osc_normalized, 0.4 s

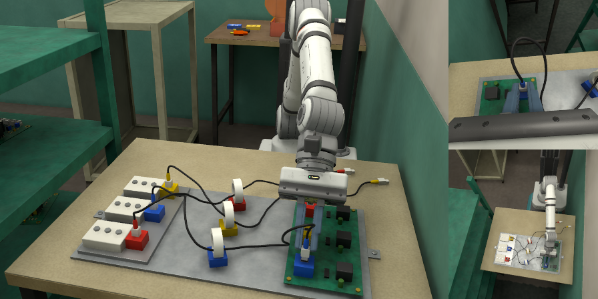R 767 73 65, 71 -1 -70, 0 -100 1, 13. Base. Camera 1337 72 519, -87 -21 -45, -23 97 0

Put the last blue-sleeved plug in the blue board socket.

[0.000, -0.004, -0.086, 0.000, 0.000, 0.000, 1.00, 0.000, 0.000, 0.000]
